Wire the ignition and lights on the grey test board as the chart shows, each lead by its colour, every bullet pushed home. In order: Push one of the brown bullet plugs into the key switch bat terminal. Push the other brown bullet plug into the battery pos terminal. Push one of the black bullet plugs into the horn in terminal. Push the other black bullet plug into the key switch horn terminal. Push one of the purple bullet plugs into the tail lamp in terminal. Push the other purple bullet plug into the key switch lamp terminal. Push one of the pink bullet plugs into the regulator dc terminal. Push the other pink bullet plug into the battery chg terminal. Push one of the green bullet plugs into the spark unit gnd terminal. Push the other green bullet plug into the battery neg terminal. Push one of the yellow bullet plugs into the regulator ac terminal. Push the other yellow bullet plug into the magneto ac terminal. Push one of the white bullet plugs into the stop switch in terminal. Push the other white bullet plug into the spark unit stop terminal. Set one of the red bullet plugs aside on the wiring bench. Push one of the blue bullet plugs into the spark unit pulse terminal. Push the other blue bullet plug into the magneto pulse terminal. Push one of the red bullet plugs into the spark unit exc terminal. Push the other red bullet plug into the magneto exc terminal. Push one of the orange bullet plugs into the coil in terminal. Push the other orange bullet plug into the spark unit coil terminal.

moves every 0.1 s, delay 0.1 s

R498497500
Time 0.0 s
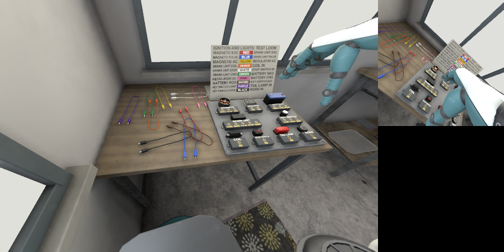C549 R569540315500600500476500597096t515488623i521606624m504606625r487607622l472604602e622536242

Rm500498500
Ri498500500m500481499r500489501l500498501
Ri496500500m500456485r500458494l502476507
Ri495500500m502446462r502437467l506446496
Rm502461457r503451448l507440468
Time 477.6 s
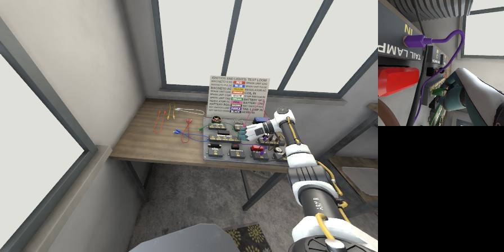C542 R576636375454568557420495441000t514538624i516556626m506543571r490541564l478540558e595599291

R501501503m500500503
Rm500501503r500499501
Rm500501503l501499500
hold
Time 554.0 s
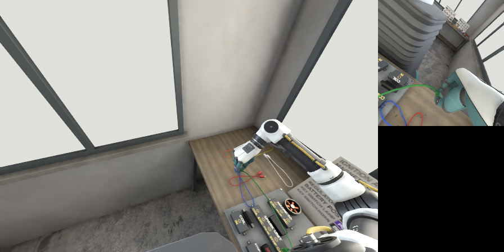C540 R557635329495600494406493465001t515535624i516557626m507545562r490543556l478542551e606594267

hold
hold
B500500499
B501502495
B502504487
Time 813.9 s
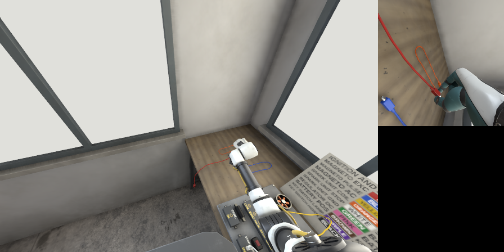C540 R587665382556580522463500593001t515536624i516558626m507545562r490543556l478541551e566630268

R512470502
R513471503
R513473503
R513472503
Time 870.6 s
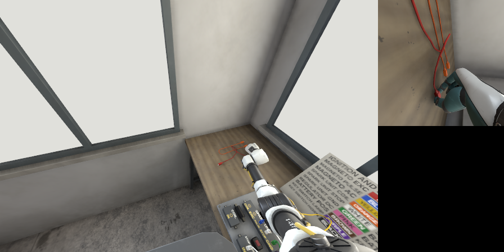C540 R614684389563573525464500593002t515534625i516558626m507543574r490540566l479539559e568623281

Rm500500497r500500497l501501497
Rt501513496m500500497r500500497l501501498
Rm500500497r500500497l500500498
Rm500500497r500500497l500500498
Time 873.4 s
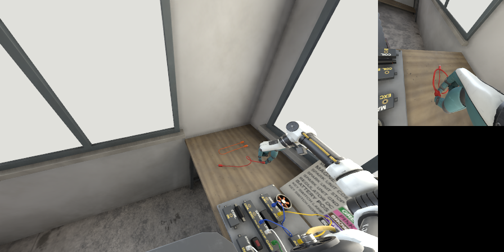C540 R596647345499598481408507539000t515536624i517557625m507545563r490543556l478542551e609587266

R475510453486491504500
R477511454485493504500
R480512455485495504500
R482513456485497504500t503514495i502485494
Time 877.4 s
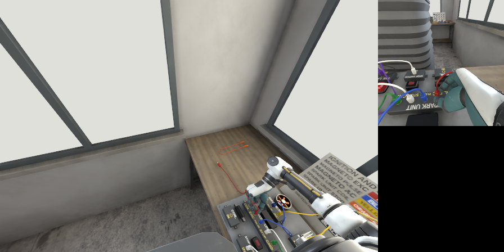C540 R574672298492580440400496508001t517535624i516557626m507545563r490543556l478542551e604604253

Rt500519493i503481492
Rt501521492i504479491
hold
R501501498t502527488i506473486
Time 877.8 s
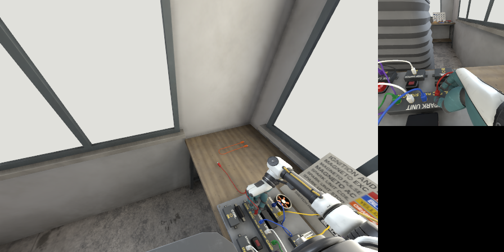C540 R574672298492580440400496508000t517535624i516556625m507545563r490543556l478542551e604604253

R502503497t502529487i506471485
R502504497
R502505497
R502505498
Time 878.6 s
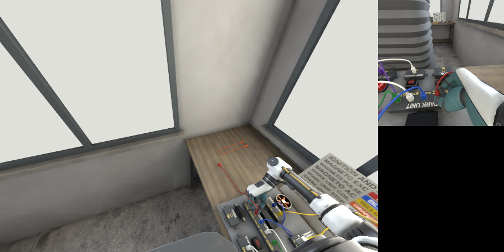C540 R575673299491580440400495508000t517536624i516557625m507545563r490543556l478542551e603606254

Rt503535482i507465480
R501504496i507465479
R501505496
Rt503535482
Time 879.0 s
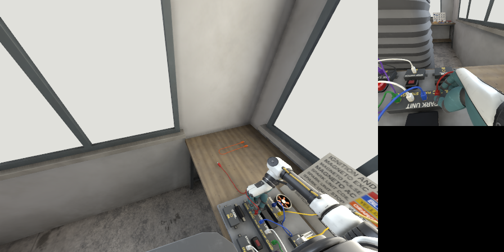C540 R575673299491580440400495508000t517537624i516557625m507545563r490543556l478542551e603606254

R501505496i507464479
R501505496
hold
hold
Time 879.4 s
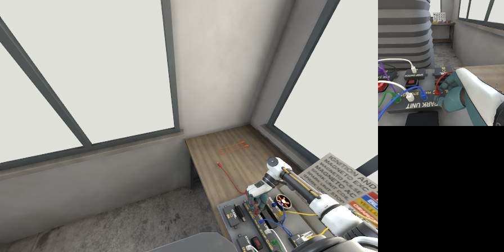C540 R575673299491580440400495508000t517537624i517557625m507545563r490543556l478542551e603606254

Rt504540477i509460474
R501506496t504541476i509459473
Ri509458472
R501505496
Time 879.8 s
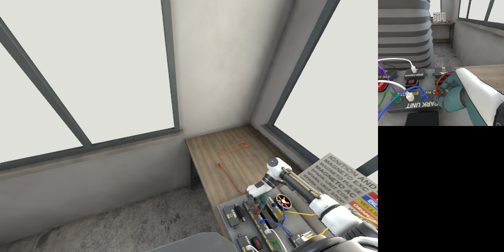C540 R575674298491580440400495508000t517537623i516557625m507545563r490543556l478542551e603606253

hold
hold
hold
hold
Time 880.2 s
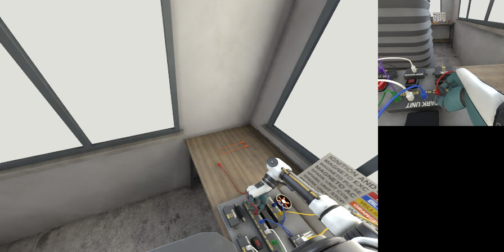C540 R575674298491580440400495508000t517538623i516558626m507545563r490543556l478542551e603606253

hold
R500502496t503535482i508462478
R500500496t502531485i507466482
R500499497t502528487i506469484
R500499497t502527488i506471486
R500499497t502525489i506472487
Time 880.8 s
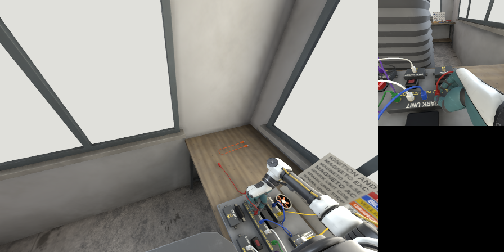C540 R575674298491580440400495508000t516537624i516557626m507545563r490543556l478542551e603606253

Rt502524490i505473488
Rt502523491i505474489
Ri505475489
Rt502523491
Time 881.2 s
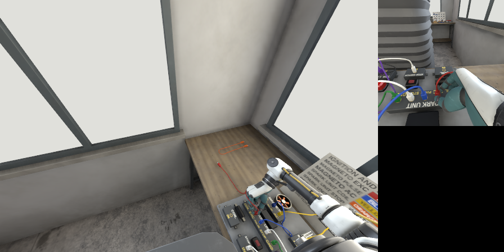C540 R575674298492580440400496508000t516537624i516557626m507545563r490543556l478542551e603605253

hold
Rt502522491
R500499498
R500498498i505476490
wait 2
R500498498
hold
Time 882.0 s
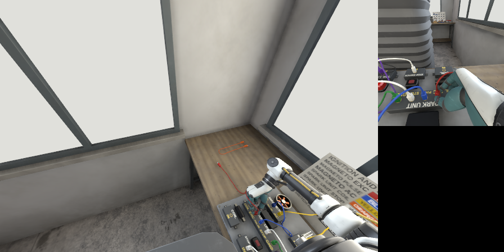C540 R575673298492580440400496508000t516537624i516558626m507545563r490543556l478542551e603605253

hold
hold
R499499497
hold
hold
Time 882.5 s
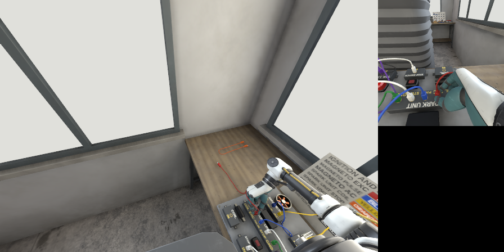C540 R575673298492580440400496508000t515537624i516558626m507545563r490543556l478542551e603605253

hold
R499499497
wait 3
Rt502521492i504477490
Rt501513495i503485494m499500502r500499502l500499501
Rt500500499i500499498m499499507r500498506l501498505
Rt500492500i498508499l500499506
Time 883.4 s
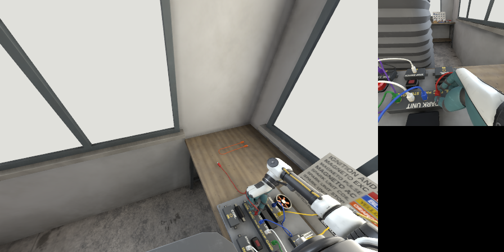C540 R574673298492580440400496508000t515536624i517557626m507545564r490543557l478541551e603605252

Rt500491500i498509499l500499504
Rt500492500i499509500m500500502r500500502
Rt500497500i499504500m500500502r500500502l501500502
Ri500500501m500500502
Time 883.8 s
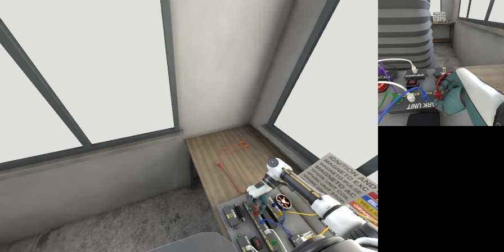C540 R574673298492580440400496508013t515527624i515566625m506544570r490541562l478540557e604605253

Ri500499500m500500502r500500502
R500498500i500499500m500500502l500500501
R501496502m500500502
R501492505r500499501l500499501
R502488508501499499500
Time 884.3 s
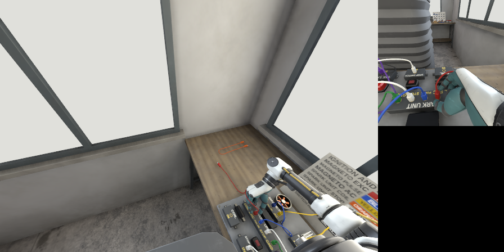C540 R575673298492580440400496508013t515527624i515567625m506543573r490541565l478540559e603605253

R502481512502498499500
R504475516504497499500
R505469521506496498500
R505467524509494498500
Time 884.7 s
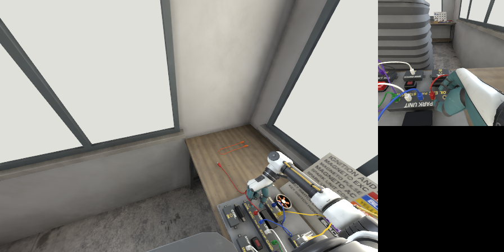C540 R576666304494581442400496506013t515527624i515567625m506543574r490540566l478539560e605602256

R501467529513492499500
R497469534518490500500
R492473539523489501500
R487479542527488503500
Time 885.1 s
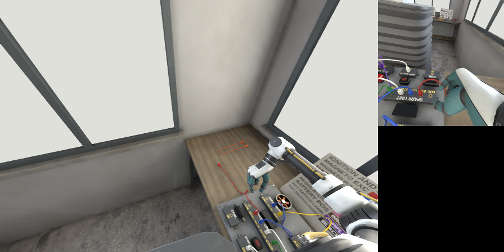C540 R577654316500590456400498495013t515527624i515567625m506543574r490540566l478539560e606597262

R481486544529488504500
R477494543530489505500
R474502541529490506500
R473509540528491507500
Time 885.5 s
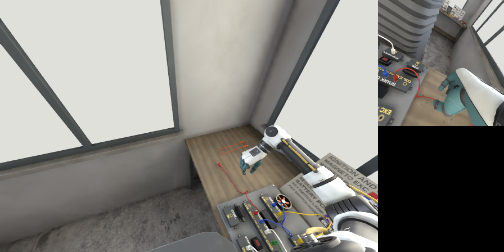C540 R571649335500600491402498478013t515527624i515567625m506543574r490540566l478539560e602600268

R472516536526493507500
R473520532524495506500
R475523528522496506500
R478525524519497506500
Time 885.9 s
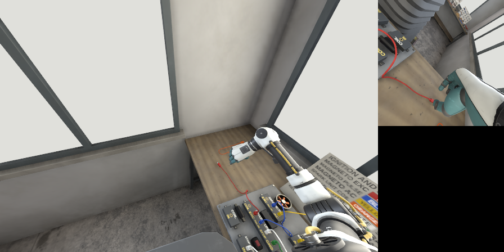C540 R560654353491596527405500468013t515527624i515567625m506543574r490540566l478539560e593610270

R481527521517497506500
R484525517515497505500
R487521513512498505500
R490517509509499504500
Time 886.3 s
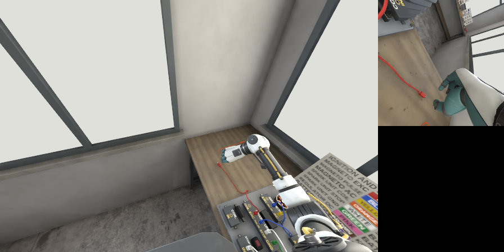C540 R553663363482586547407500463013t515527624i515567625m506543574r490540566l478539560e584618271

R494512505506500502500
R496508502504500501500
R497503500
R498501499
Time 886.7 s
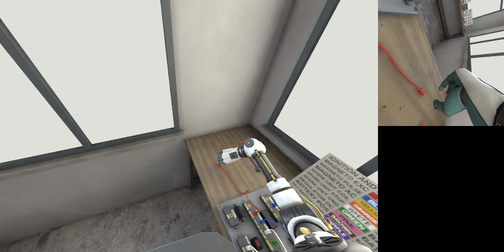C540 R550668367478580555407501462013t515527624i515567625m506543574r490540566l478539560e581621271

hold
hold
R499500498501499500500
R499505497502499501500
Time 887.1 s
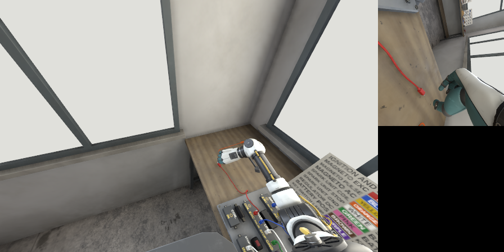C540 R549669367478580556407500462013t515527624i515567625m506543574r490540566l478539560e580621271

R500512496504498501500
R500521495505497502500
R499526496506496503500
R498525497505497502500
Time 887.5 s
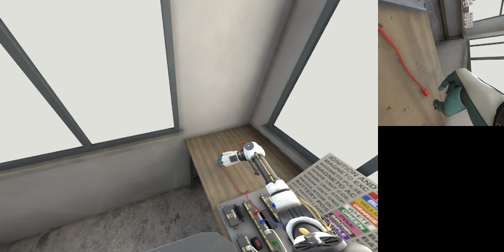C540 R549674367474576559409500459013t515527624i515567625m506543574r490540566l478539560e580622270

R498520498504498501500
R498514499
R499510499
R499507499
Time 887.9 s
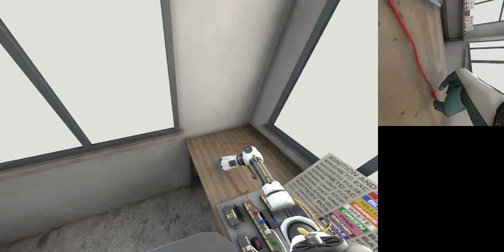C540 R549682367471573562410500457013t515527624i515567625m506543574r490540566l478539560e576623271

R499504498
R499502498
hold
hold
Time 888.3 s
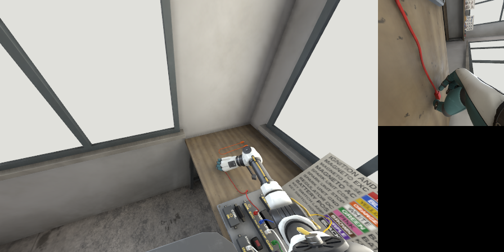C540 R549684367471573562410500457013t515527624i515567625m506543574r490540566l478539560e575624272

hold
Rt500504500i500495500
hold
Rt500504500i500495500
Rt500503500i501495500
Rt500503500i501495500
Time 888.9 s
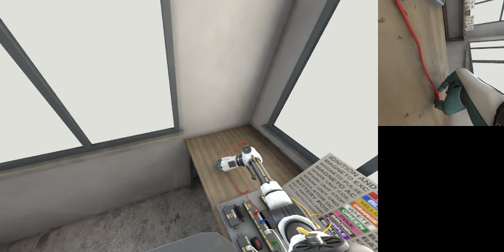C540 R549684367471573562410500457007t515531624i515562626m506543574r490540566l478539560e575624272

Rt500503500i501494500
Rt500503500i501494500
Rt500499500i500498499
Rt501505498i501493497m500500499l501500499
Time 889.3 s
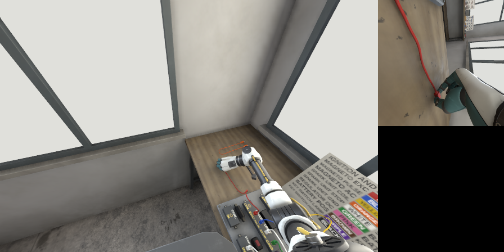C540 R549683367471573562410500457003t515533624i516558626m506543574r490540566l478539560e575624272

Rt501511496i502489495m500500497r500500497l501500497
Rt501511497i501491497
Rt500506499i500495499m500500497r500500497l501501497
Ri501495499m500500497r500500497l501501497
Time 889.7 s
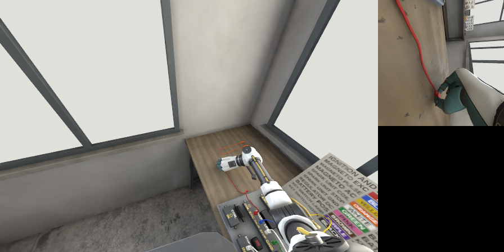C540 R549684367471573562410500457001t515534624i516556625m506544572r490540563l479539557e575624272

Rm500500497
Rm500500497r500500497l500500498
hold
Rt501506498m500500497r500501498l500501499
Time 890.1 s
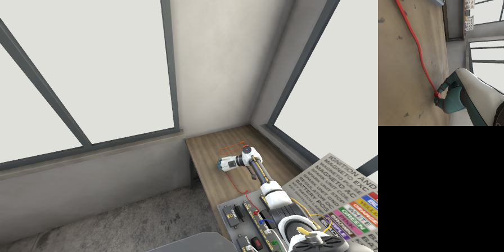C540 R549683367471573562410500457002t515533624i516556626m506544568r490540560l479540554e575624272

R499499498t501507498i501493498m500501498l500501499
R499497498499501499500i501493497m500501498r500501499l500501499
R500493498498501499500m500501498r500501498l500501499
R500487499496503498500t501508498l500501499
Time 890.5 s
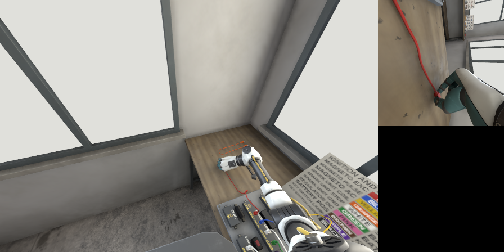C540 R549683367472574561409500458002t515534624i516556625m506545565r490541558l478541553e575624272

R500481500493504497500r500501499
R500474500491505496500m500500499r500501499l500500499
R502468499489505495500
R504462496488505495500
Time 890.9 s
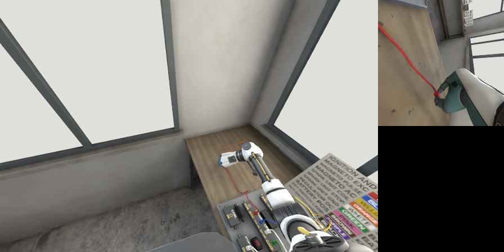C540 R549675367478581555407500462002t515534624i516557625m506545563r490542557l478542551e577623272

R507459493487504495500
R510455489487503495500
R512454486487503495500i501491497
R514453483487504496500t501507498i501492498
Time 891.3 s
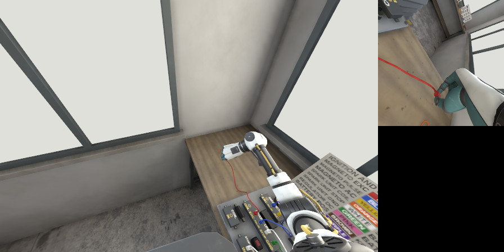C540 R553659364486590541406500467002t515534624i516557625m506545563r490543556l478541551e581618274

R516454479486505496500t501509497i501491497
R518457476485507497500t502511496i502489496
R519459474484508497500t502513496i502487495
R521464472483509498500t502514495i503485494
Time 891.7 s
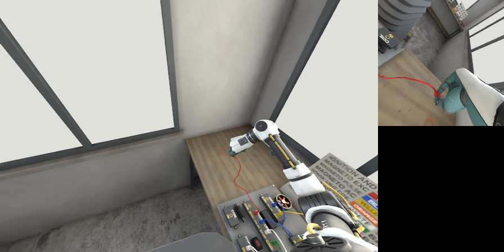C540 R560642356493597523403499475001t515534624i516556625m506545563r490543556l478541551e592608275

R523469470482510498500t502516494i503484493
R526476468481510498500t502517494i503483493
R527482467479510497500
R528488467478510497500
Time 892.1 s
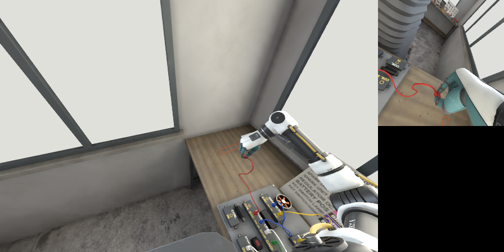C540 R569631344497600499401497488001t515535624i517556625m506545563r490543556l478541551e605592271

R528494467478510497500t502511497i502489496
R527499468478511498500t501507498i500494498m500500499
R525502470479511498500
R521504474482510499500
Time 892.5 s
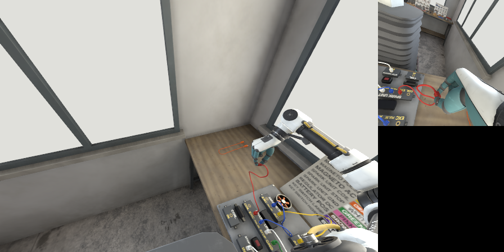C540 R580628331497595469400498503002t515534624i516557625m506545563r490543556l478541551e611581268

R517504478486508500500i501493498
R512503483491506500500
R507501487494504500500
R503500491
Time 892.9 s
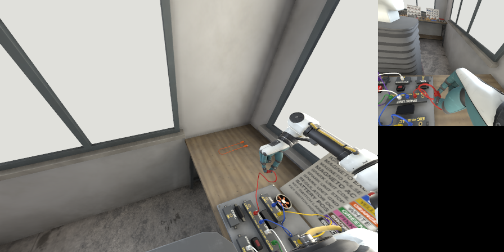C540 R586630324493588453401500513002t515534624i516557626m506545562r490543556l478541551e613576266

hold
hold
hold
hold
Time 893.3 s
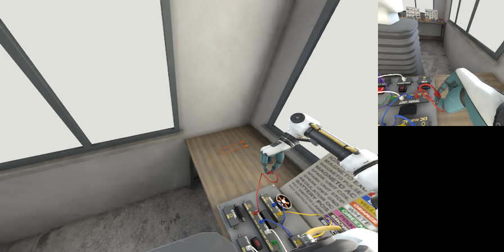C540 R586630323493587451401500514002t515534624i516557626m506545562r490543556l478541551e613576265

hold
hold
R502502495500501499500
R504506495
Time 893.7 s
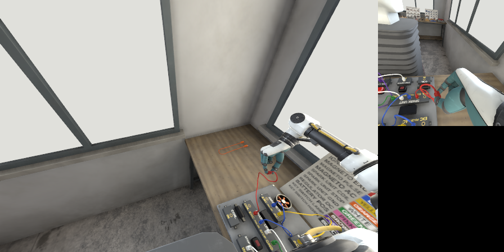C540 R586630323493587451401500514002t515534624i516557626m506545562r490543556l478541551e613576265

R508512494498502500500
R511517493497502500500
R514524492496503500500
R515529490496504499500
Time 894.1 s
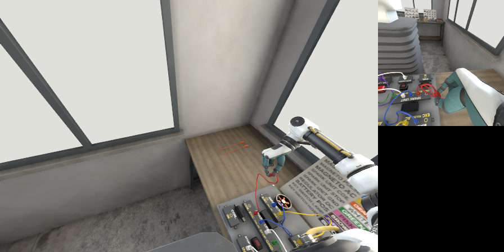C540 R590635323491585448401500517002t515534624i516557626m506545562r490543556l478541551e611581266

R515532488496505500500
R515532486496505500500
R512530484496505500500
R509528484497505500500t501508498i502490497m500500501
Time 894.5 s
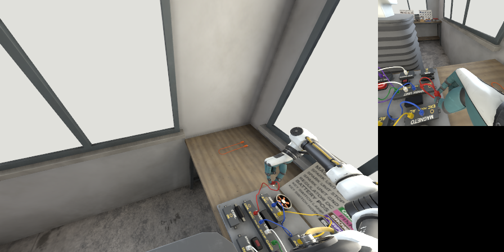C540 R596648319487582444403501523002t515534624i516557626m506545562r490543556l478541551e608590266

R506525485498504500500t501506498i502492497
R504522487499504500500i501492497
R500519489500503500500t501507498
R499518491
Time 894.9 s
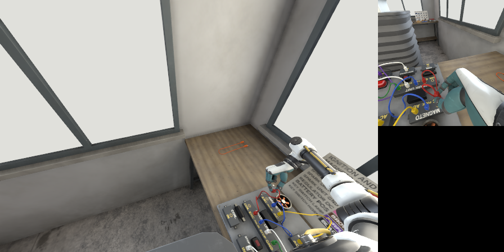C540 R598658315483579441404500529002t515534624i516556625m507545563r490543556l478541551e606595265

R498516492501502500500
R498515493
R498512493501502499500
R498509494
